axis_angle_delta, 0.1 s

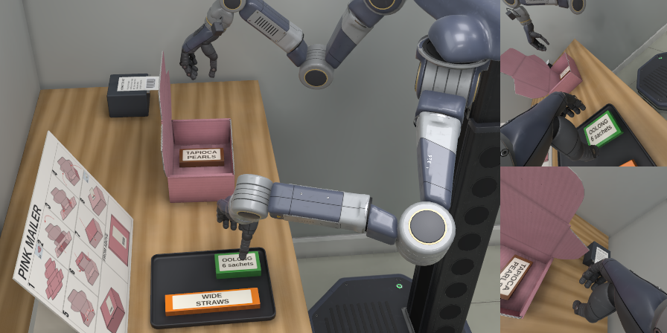R 518 -322 174, -15 0 -99, 96 -24 -14, 33, tips 15 23 124, 21 71 125, 4 70 125, -12 71 121, -27 74 109. L 466 226 90, 12 0 -99, -1 100 0, 72, tips 15 -4 125, 21 -90 126, 4 -90 126, -13 -90 122, -27 -93 108. Base. Camera 558 1268 1080, -8 -79 -61, -99 10 1

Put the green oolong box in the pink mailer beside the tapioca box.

right position: 0.0 0.0 0.0; gripper: 3.3; thumb: 0.0 0.0 0.0; little: 0.0 0.0 0.0
left position: 0.0 -0.1 -2.3; thumb: 0.0 0.0 0.0; index: 0.0 0.0 0.0; middle: 0.0 0.0 0.0; ring: 0.0 0.1 0.0; little: 0.0 0.0 0.0
base: 0.0 0.0 0.0
